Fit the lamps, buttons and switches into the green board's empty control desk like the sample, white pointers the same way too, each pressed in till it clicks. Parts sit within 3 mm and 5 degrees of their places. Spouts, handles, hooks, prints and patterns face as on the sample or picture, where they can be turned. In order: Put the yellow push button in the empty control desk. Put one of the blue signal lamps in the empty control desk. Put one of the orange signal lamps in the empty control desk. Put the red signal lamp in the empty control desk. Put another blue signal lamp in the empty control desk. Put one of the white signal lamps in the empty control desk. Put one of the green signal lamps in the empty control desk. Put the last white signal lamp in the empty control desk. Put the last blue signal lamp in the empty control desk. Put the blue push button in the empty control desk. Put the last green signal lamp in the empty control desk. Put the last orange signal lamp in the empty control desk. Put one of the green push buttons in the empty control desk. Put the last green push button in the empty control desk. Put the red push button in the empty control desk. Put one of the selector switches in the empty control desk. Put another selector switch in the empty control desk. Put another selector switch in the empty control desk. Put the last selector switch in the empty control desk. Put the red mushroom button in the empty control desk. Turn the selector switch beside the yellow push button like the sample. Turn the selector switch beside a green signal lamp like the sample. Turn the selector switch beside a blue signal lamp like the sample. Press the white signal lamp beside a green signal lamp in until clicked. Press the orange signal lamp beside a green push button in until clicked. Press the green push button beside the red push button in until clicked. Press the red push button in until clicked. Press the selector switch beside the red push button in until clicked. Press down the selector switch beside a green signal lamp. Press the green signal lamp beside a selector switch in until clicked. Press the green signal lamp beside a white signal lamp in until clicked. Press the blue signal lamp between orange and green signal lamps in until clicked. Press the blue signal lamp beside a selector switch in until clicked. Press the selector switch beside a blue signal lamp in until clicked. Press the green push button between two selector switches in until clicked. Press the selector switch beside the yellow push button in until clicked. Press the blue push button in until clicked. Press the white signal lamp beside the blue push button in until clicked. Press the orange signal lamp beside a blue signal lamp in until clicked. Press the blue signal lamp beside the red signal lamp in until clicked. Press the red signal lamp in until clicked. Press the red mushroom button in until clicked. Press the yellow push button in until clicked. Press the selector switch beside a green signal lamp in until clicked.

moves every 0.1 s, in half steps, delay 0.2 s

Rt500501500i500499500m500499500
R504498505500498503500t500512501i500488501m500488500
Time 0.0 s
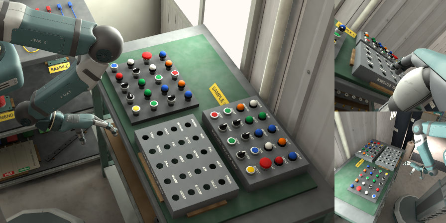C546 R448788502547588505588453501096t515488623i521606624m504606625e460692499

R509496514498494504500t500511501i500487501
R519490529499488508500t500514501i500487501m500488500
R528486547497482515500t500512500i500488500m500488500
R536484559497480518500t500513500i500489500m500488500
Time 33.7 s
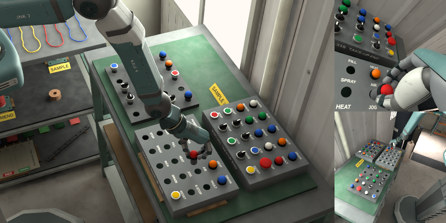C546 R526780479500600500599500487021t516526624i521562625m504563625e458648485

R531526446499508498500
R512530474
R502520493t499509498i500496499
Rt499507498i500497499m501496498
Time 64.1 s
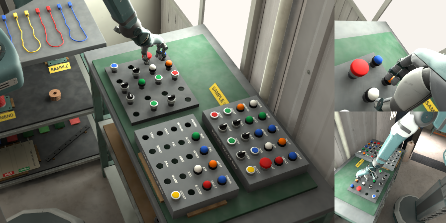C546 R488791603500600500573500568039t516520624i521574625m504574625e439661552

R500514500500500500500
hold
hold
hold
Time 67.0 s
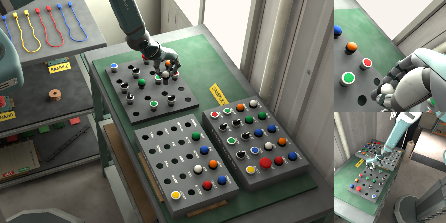C546 R502782571500600500587500550021t515528624i521564625m504565626e447649537

R547500399500520500500
R547502399500520500500
R544502399500520500500
R543506402500520500500
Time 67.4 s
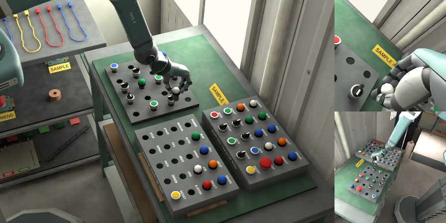C546 R511782551500600500593500536021t515528624i521564625m504565626e453649526

R540510410500518500500
R529518437500512500500
R515522464500506500500
R506516485
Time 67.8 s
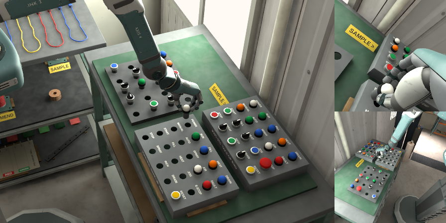C546 R520784532500600500597500523021t515528624i521564625m504565626e457650514

hold
hold
R500498497500500500500
hold
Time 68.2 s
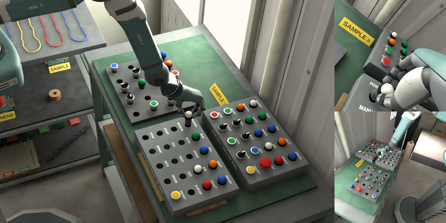C546 R521787529500600500598500521021t515528624i521564625m504565626e458654512

R500502500
R500504500
R499508498
R499514498
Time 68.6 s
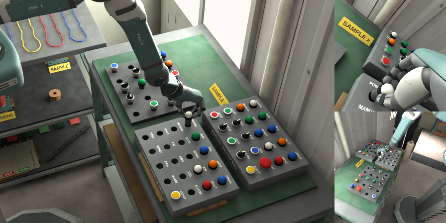C546 R521787529500600500598500521021t515528624i521564625m504565626e459654512

R500524500
R501532502
R501534502
R500528500
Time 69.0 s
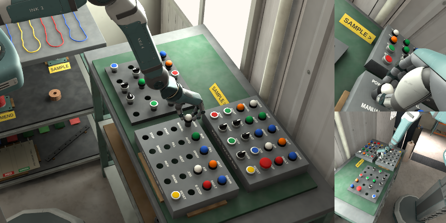C546 R521791529500600500598500521021t515528624i521564625m504565626e459656512

R500518500
R500508500
hold
hold
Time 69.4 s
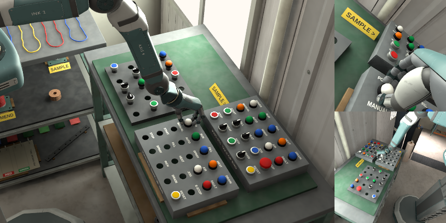C546 R521796529500600500598500521021t515528624i521564625m504565626e460662512

hold
R500498500t500505499i500497499m500497499
R500496500t500499500i500499500m500499500
R500494500t500498500i500502500m500502500
R500492500t500496500i500505500m500505500
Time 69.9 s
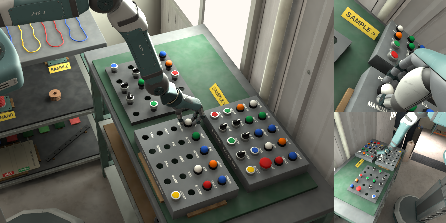C546 R521796529500600500598500521022t515528624i521564625m504565626e460662512

R500474500t500492500i500510500m500510500
R498454501t500493500i500509500
R496428514500496500500t500496500m500505500
R493420532500494500500i500502500
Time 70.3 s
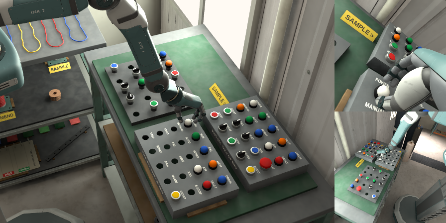C546 R521792529500600500598500521034t515522625i521571625m504571626e460660512

R486442561500488500500
R477476589500482500500
R473496603500480500500
R474500604500480500500
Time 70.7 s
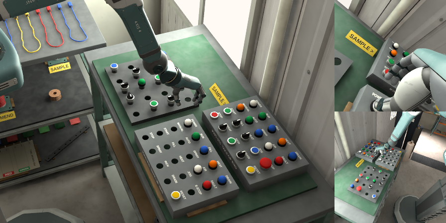C546 R519779538500600500596500527040t515519624i521574625m504574626e456647515

R473500605500480500500
R473500605500480500500
R471500607500480500500
R471500607500482500500
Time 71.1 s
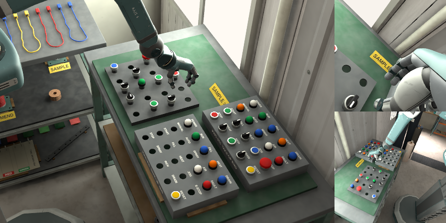C546 R514778557500600500592500540040t515519624i522574625m504574626e452647527

R471500607501482502500
R473500605500482500500
R473500605500482500500
R472500604500482500500
